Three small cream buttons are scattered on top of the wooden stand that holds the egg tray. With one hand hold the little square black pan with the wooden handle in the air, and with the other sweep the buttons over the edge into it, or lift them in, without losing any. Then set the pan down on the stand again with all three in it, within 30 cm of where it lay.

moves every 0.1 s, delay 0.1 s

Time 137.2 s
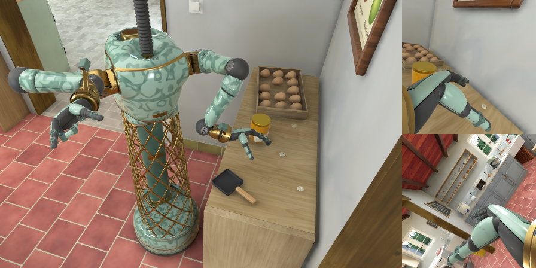C543 R440593360559483421423518438061t513489603i513589604m505537563e382603424 L550672423567545440433502426081t513510603i518411604m503410605e530613455

L484505495521497516500e502503500
L483504496519499517500e502504500
L483503497517501518500e501502500
L483502497515502518500e501502500
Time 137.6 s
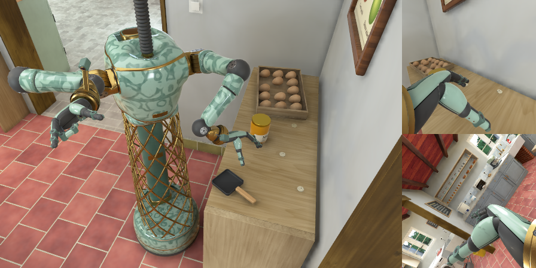C543 R440593360559483421423518438061t513489603i513589604m505537563e382603424 L542675421553576462435508425081t513510603i518411604m503410605e531615455

L484501498512503517500e501502500
L485500499510503516500e501502500
L487499499508503514500e501504499
L489499499506503512500
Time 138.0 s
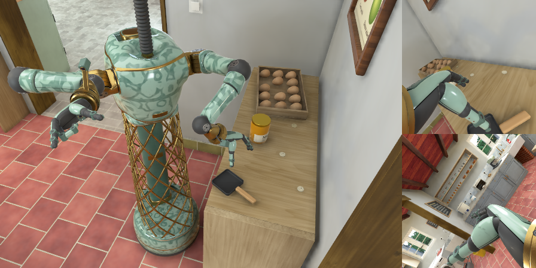C543 R440593360559483421423518438061t513489603i513589604m505537563e382603424 L534675420531592476431504428081t513510603i518411604m503410605e531615455

L492499500505503509500
L494499500503502506500
L497500501501501503500
L499500502
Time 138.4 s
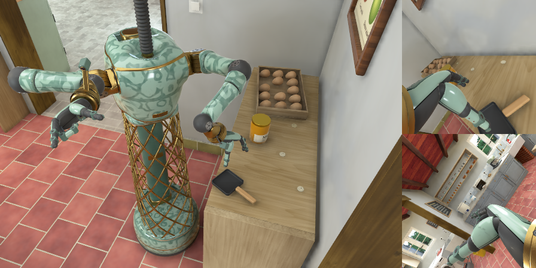C543 R440593360559483421423518438061t513489603i513589604m505537563e382603424 L531675420518597481428500431081t513510603i518411604m503410605e532615455

hold
hold
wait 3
L501500503
hold
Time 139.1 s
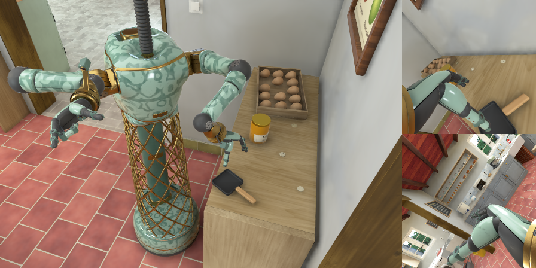C543 R440593360559483421423518438061t513489603i513589604m505537563e382603424 L531675420518597481428500431081t513510603i518411604m503410605e532615455

hold
L501502500t500499500i500501500m500501500
L505511490t500491501i500509501m500509500e491506492
L508522479t500489501i500513501m500512500e484514486
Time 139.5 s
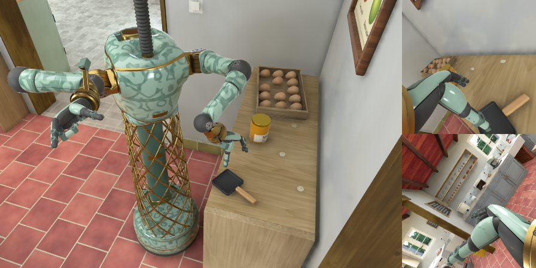C543 R440593360559483421423518438061t513489603i513589604m505537563e382603424 L531676419518597481428500431081t513509604i518412605m503411605e532615455

L510530472t500485501i500514501m500512500
L511535471500501500500t500488500i500512500m500512500
L508533481t500488500i500511500m500512500
L503528494t500498500i500501500m500505500
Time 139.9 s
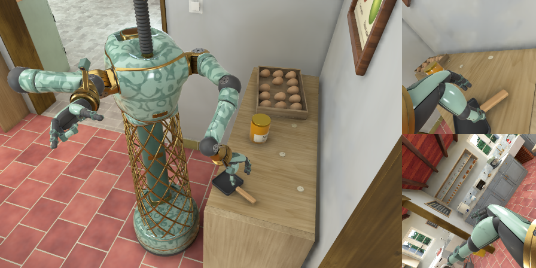C543 R440593360559483421423518438061t513489603i513589604m505537563e382603424 L535690407518597482428501431054t513494605i518429606m503426605e524625449

L501516501t500488499i500506499m500503499
Lt500497500i500503500m500503500
Lt500496500i500504500m500505500
Lt501489498i500509499m500506499
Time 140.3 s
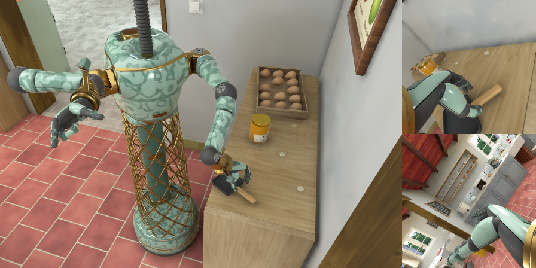C543 R440593360559483421423518438061t513489603i513589604m505537563e382603424 L536695406518597482427500431040t513486604i518435605m504432605e521631447

L500502502499500500500t500497500i500504500m500503500
L500511503496500497500t500497500i500505500m500504500
L499519504492500494500t499499501i500504501m500504501
L499517503494500495500t500497500m500504500
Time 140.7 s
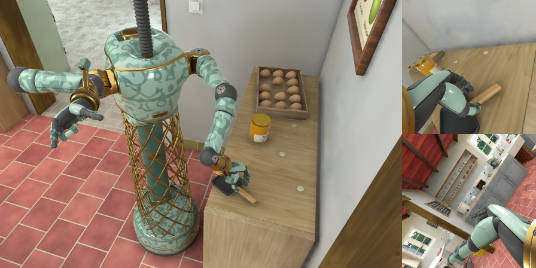C543 R440593360559483421423518438061t513489603i513589604m505537563e382603424 L536698406521595478427500431030t513481604i518440605m504437605e522632447

L500511503t500496500i500506500m500505500
L500505502t500496500i500507500m500505500
Lt500496500i500507499m500505500
Lt500496500i500507499m500505500
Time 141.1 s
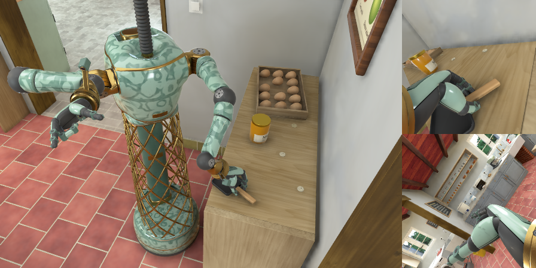C543 R440593360559483421423518438061t513489603i513589604m505537563e382603424 L535703406524594474427500431020t513477604i518447606m504443605e521635447

Lt500501500i500502500m500505500
Lm500505500
Lm500505500
L501500502500504500500m500505500
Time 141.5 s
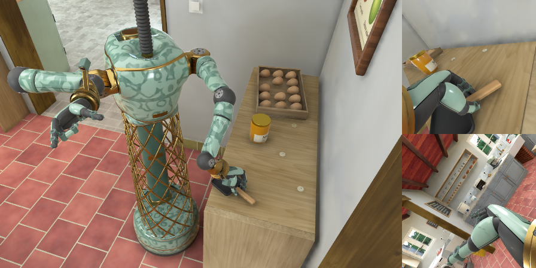C543 R440593360559483421423518438061t513489603i513589604m505537563e382603424 L535703406524594474427500431017t513478605i518449606m504449605e520635447

L501500501500508500500m500505500
L501500500500512500500t501484496i499511496m500504498
L501500499499516500500t503470488i499519491m500507495
L501500499499517500500t505460479i499525486m500510493
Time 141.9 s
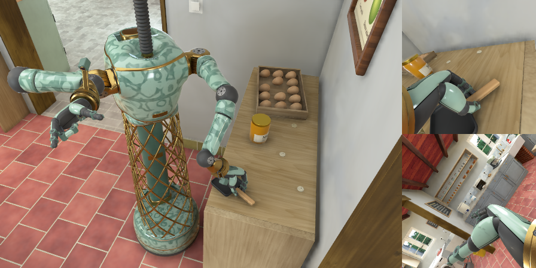C543 R440593360559483421423518438061t513489603i513589604m505537563e382603424 L535703405520594471418500442013t513477604i517451605m504452605e522633448

L501500500500517500500t505462481m501511494
L500499501500518500500t504463481i501525487
L499499501500518500500t503466483i500523488m501510495
L500500501500518500500t504463480i499525486m500512494
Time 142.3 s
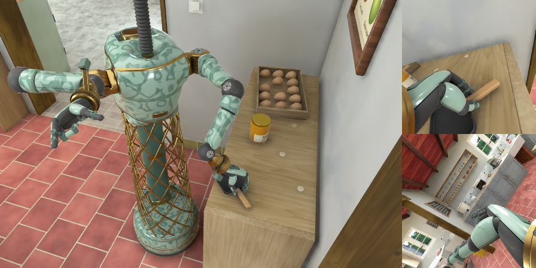C543 R440593360559483421423518438061t513489603i513589604m505537563e382603424 L535703404512593467406500466011t513476604i517452605m505452605e527629450

L500500501500518500500t504466483i499523488m500511494
L500499502500517500500t503473489i499519492m500509496
L499499503499517500500i499518492
L499500504499518500500
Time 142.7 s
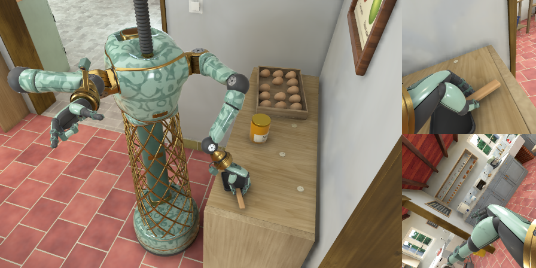C543 R440593360559483421423518438061t513489603i513589604m505537563e382603424 L535703404503593465400500493012t513476604i516451605m504451605e531626453

L499500504500518500500t503471487i501520490
L500500504500518500500t504468485i502523489m501510495
L500500504500518501500t504465482i501525487m501511494
L500500505500517501500t505463481i500525486m501512494
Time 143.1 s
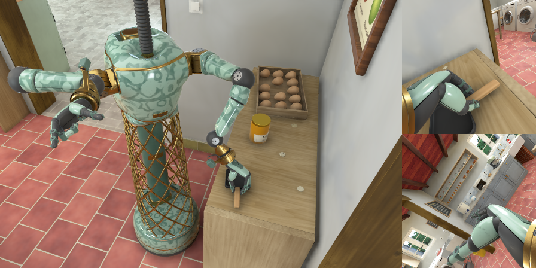C543 R440593360559483421423518438061t513489603i513589604m505537563e382603424 L534703405493593465402500520012t513476604i516452605m504451605e535623456

L500499506500517500500t503469486i499521489m500510495
L500499507500518500500t503473489i499518492m499509496
L500500507500518500500
L500500507500518500500
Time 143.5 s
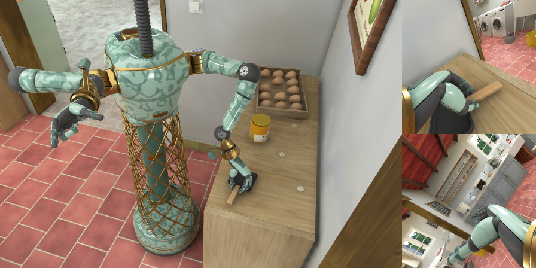C543 R440593360559483421423518438061t513489603i513589604m505537563e382603424 L534703407483593468411500546012t512476604i517452605m504451605e540621461

L501500507500518500500
L501500508500517500500t504470486i501522489m501510495
L501500509500517500500t504471487i502521490
L502500509499518500500t504473489i501519491m501509496
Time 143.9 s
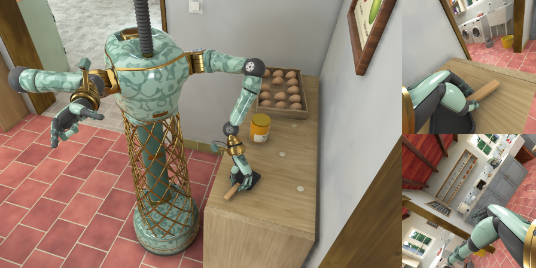C543 R440593360559483421423518438061t513489603i513589604m505537563e382603424 L533703410476593474426500568012t512476604i517451605m503451605e545620467

L502499509499518500500
L502499509500517500500
L503500509500516500500
L503500508500514500500
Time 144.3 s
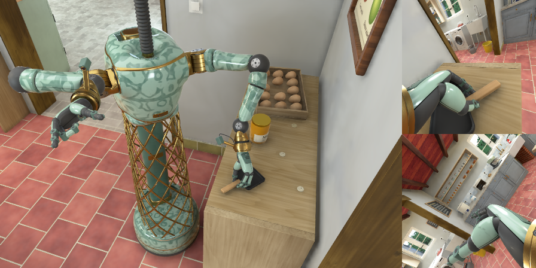C543 R441593360559483421423518438061t513489603i513589604m505537563e382603424 L534703414469593481447500585012t512476604i517452605m504451605e550620474

L502500506500510500500
L501499504500505500500
hold
L499500501
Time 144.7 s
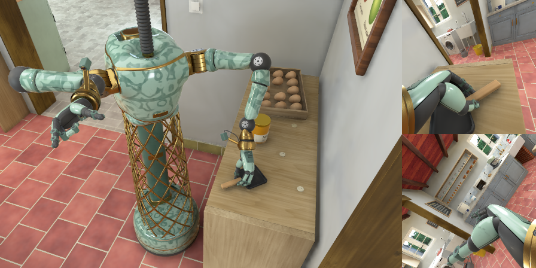C543 R441593360559483421423518438061t513489603i513589604m505537563e382603424 L535703416467593485458500591012t512476604i517452605m504451605e552621478

hold
R501501503500499500500t500504501i500497501 Lt502479493i499514494m500507497
R510510508500496503500t500512501i500489501 L499499501t501493498i500505498m500502499
R519520513500492506500t500512501 L499498501t500501500i500499500m500499500
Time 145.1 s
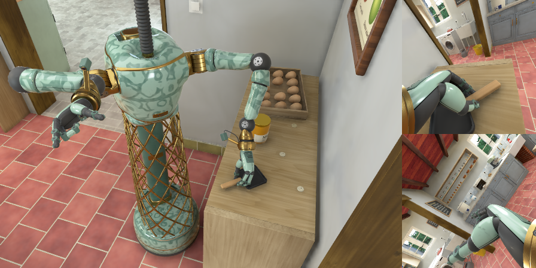C543 R441594361560483422424517437058t513491604i513587604m505537563e382603424 L535703416467593485458500591012t512476604i517452605m503451605e552621478

R527528517500489507500t500513500i500487500 Lt500502500i501498500m500498500
R531532520500488508500t500511500i500488500 Lt500503500i500497500m500497500
R532534521500487509500t500512500i500488500 Lt500503500i500496500m500496500
R532534521501486509500t500511500i500489500m501500499 L500499501t501510500i500487500m500487500
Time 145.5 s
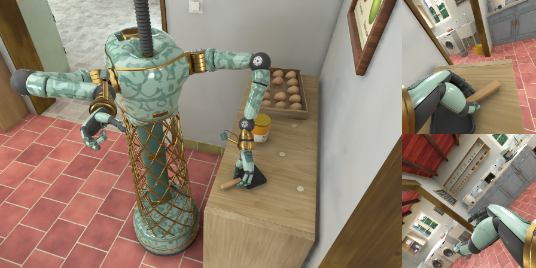C543 R454606368574491433434509426034t513507605i513571605m505537563e385604421 L535702416467593485458500591018t512479604i518449606m503448605e552621478

R532533520501486510500t500502500i500498500 L500495501t501516500i500480500m500481500
R532533520500487510500t500502500i500496500 L500489502500500499500t500516500i500479500m500482500
R532533520500487509500t501517497i501482496m500500498 L502480503502499498500m500486500
R532533520501487509500t500501500i499500500m499500500 L507475506503498496500t500505500
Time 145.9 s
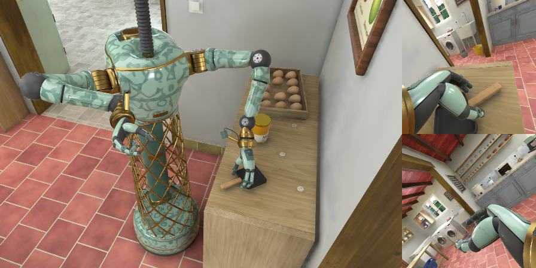C543 R469622377586502449449501414024t513513605i513563605m506537562e392603417 L535699416468594485457500591053t512494605i518428606m503429606e551618478

R532533520501487509500m500500501 L520478514504497494500
R532533520501487509500 L532484523505496492500
R533533520501486509500m500500501 L539490527506495492500
R533533521500486509500i500501500 L542495528506495492500
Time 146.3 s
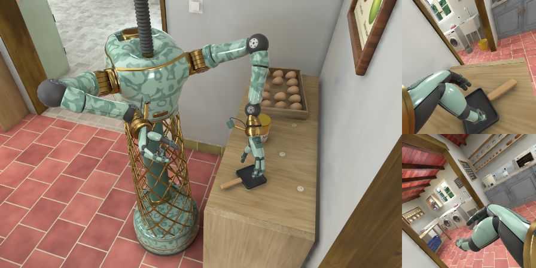C543 R484637386593515467467496406023t513515605i512564605m506537562e406605411 L546690423478597490453498588061t513497605i518424606m503424606e548606481

R533533520500487509500 L542498528506496491500
R532533519501487509500 L541499529506496491500
R531533519501487509500 L539499531506496491500
R531533520500487509500 L537499532506496491500
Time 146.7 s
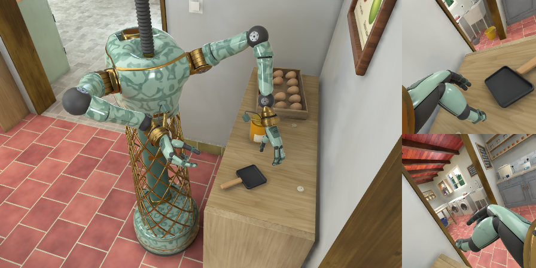C543 R499652395595528486487494401024t513514605i512564605m505537563e420610408 L565690435490599497447497585061t513497605i518424606m503424606e547602487

R532533520500487509500 L534499535506495491500
R532533519500487509500 L532499537506495491500
R532533519500487509500 L530499540506496492500
R532533519501487509500 L528499542507496492500
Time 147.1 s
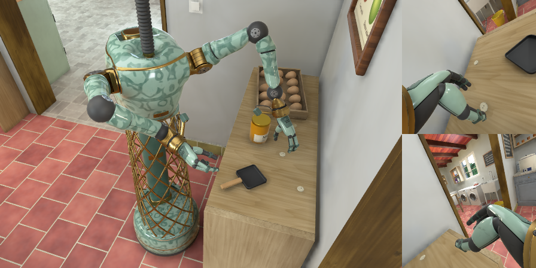C543 R514667404591541504507493401024t513514605i512564605m505537563e434616409 L581689451502600505441497581061t513497605i518424606m503424606e548600494

R531533519501487509500 L525500543506495491500
R530534518500487509500 L523499544506495491500
R529535516500487509500 L521499545506496491500
R526534515500488509500 L520499545506496491500
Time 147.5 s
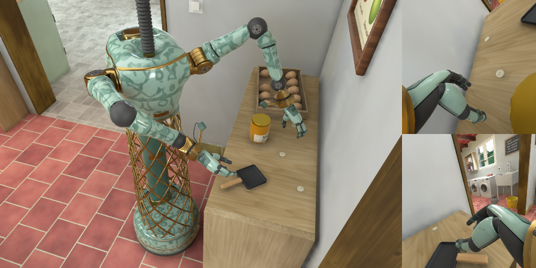C543 R529683413582553522528496404024t513514605i512564605m505537563e446624413 L593689470513598514435498576061t513497605i518424606m503424606e548600502

R517531510500490507500 L519499545506495492500
R507525504500493505500 L518499543506496492500
R500515500500496503500 L514499535505497493500
L510499526504497495500
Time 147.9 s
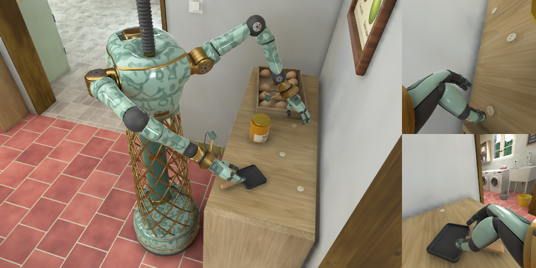C543 R535695417573560532541499409024t513514605i512564605m505537563e453634418 L602689489524594523431500572061t513497605i518424606m503424606e548602510

L504499514
R498499500
hold
hold
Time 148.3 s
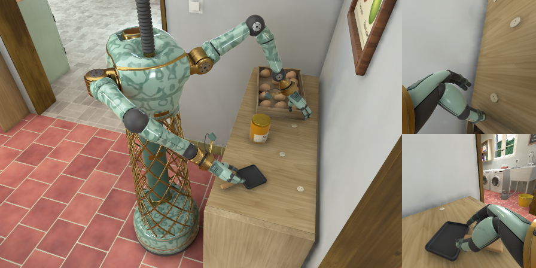C543 R535696417573560533541499409024t513514605i512564605m505537563e453635418 L604689494526593526429500571061t513497605i518424606m503424606e548602513

L499499501
hold
R497499501
R497498501
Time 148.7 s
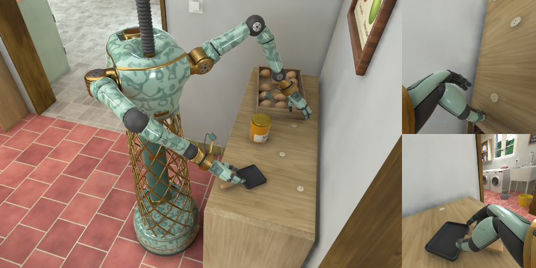C543 R535696417573560533541499409024t513514605i512564605m505537563e453635418 L604689494526593526429500571061t513497605i518424606m503424606e548602513

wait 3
Lm500501500
Lt500503500i499496500m500511497
R498500501 Lt500508500i497491500m501529484
Lt500511499i496489498m501534469
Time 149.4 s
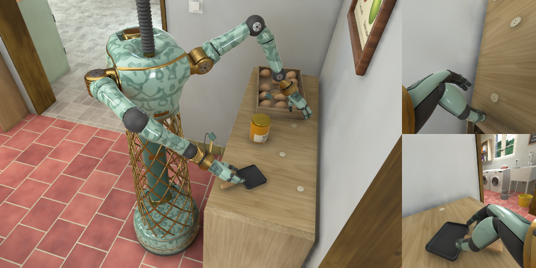C543 R535696417573560533541499409024t513514605i512564605m505537563e453634418 L604689494526593526429500571060t513498605i517423606m503427605e548602513

Lt500510499i496491498m501527465
Lm501513475
Lm501504488
Lm501502494
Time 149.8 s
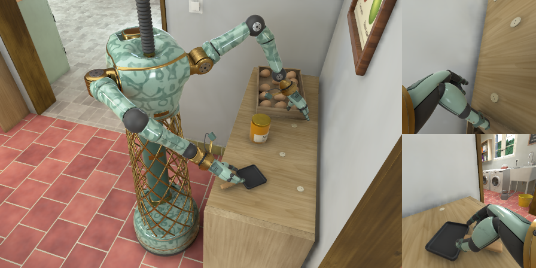C543 R535696417573560533541499409024t513514605i512564605m505537563e453634418 L604689494526593526429500571059t513509604i513412604m505463570e548602513

Lt500501500m500500496
R498505500t500506500i500495500 Lt500492500i500508501
R498514499500499500500 Lt500486496i500512497
R498518500i500495500 Lt500487495i500512494
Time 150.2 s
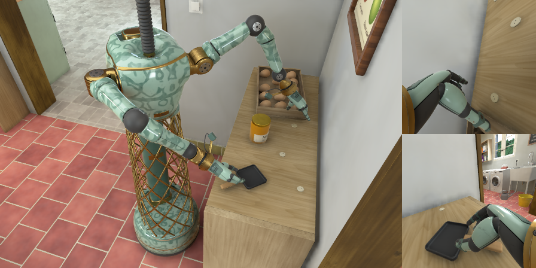C543 R535697417573560533541499409023t513515605i512564605m505537563e453635418 L604689494526593526429500571059t512510603i513413604m505464563e548602513

R497514500500499500500t500505500i500495500 Lt501492494i500509489
R497508501t500504500i500495500 Lt501498493i500508488
Rt500505500i500495500 Li501510492
Rt500505500i500495500 Li501509496
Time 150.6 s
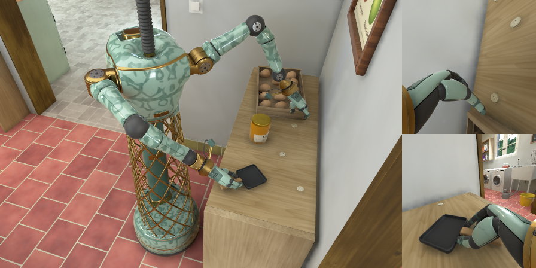C543 R535703416572560534543500410013t513521605i513557605m505537563e452641418 L604689494526593526429500571030t520488604i513429596m505463563e548602513

Rt500505500i501495500 L498500501i500502499
Rt500505500i501494500 Li500502500
Rt500501500i500498500 Lt498504488
Rt501511496i502488496m500500499 Lt500494494i500501500
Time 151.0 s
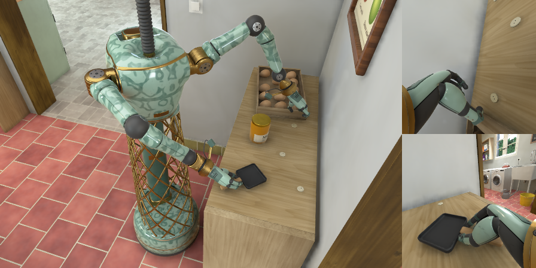C543 R535703416572560534543500410007t513526605i513553606m505537563e452641418 L604689494526593526429500571030t514492598i513436592m505463563e548603513

Rt502522491i504478490m500500497 Lt500496499i501505498m500500499
Rt503529486i505472485 Lt499500499i500501500
Ri505474487m500500497 Lt500498497
R498498500t502523491i504480491m500500497 Lt500498497
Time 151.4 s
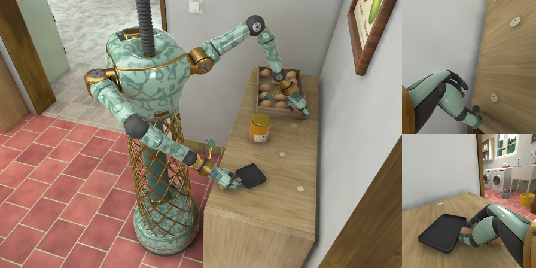C543 R535703416572560534543500410004t513527604i513551605m505537560e452641418 L604689494526593526429500571025t513489594i514439591m505463562e548603513

R498494500t502521492i503481492
R498488501500502499500m500500497 Lt500497499i500501499
R499482502500504499500 Lt500493499i501507498m500500499
R501478499501506499500 L497506501t500497500i500499500m500500501
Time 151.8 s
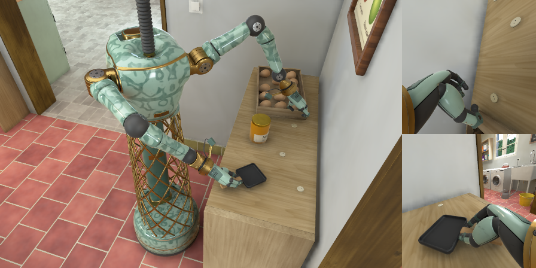C543 R535700416573560533542499409005t513527604i513551605m505537557e452639418 L604689494526593526429500571024t513487591i514438591m505463562e548602513

R504475495501509499500t503524490i504478490m500500498 L496520500m500500501
R508479491500510499500t504526488i505475488m500500498e508489507 L497528500m500500501e513523493
R511489488500508499500t504529486i505473486m500500498e507503506 L500527502e508516494
R509497490500505499500t504529487m500500498e505509505 L501519503e508520499
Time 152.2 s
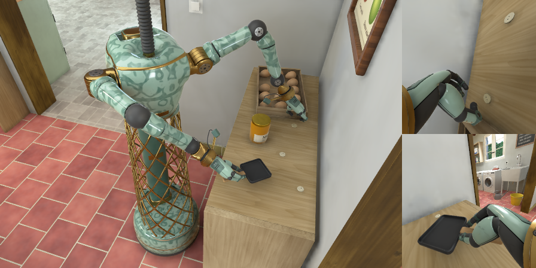C543 R537691414577559524530500405004t513527604i514551605m505537555e455631419 L603697494526593526429500571020t513483591i514438591m505463563e551608511

R502499496m500501498e503507503 Le504512502
hold
L497498501
hold
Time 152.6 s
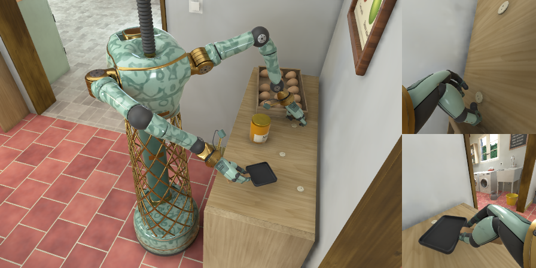C543 R540690411578559521526500403005t513527604i513551605m505538553e455633420 L604702494526593526429500571021t513484591i514437591m505463563e553612511

hold
R499500500
R499501500 L497499500
hold
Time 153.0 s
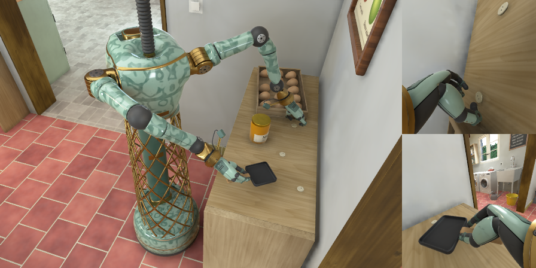C543 R540690411578559521526500403005t513527604i513551605m505538552e455633420 L604702494526593526429500571021t513484591i514437591m505463563e553612511

R497500501
hold
hold
L500507503
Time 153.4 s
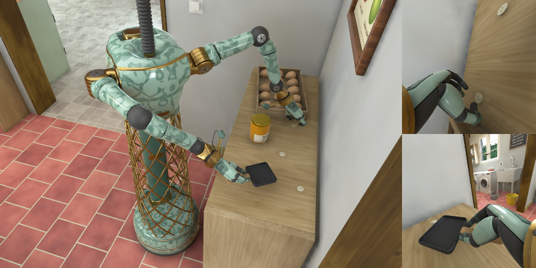C543 R540690411578559521526500403005t513527604i513551605m505538552e455633420 L604702494526593526429500571021t513484591i514437591m505463563e553612511

L502515505
L501514504
L499508502
L498503502
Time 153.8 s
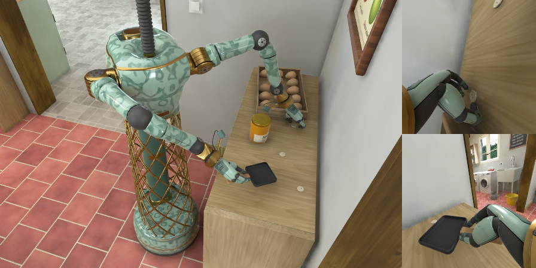C543 R540690411578559521526500403005t513527604i513551605m505538552e455633420 L605707495526593526430499571021t513484591i514437591m505463563e554617512

hold
Lt501501500
hold
Lt501496500i500504501
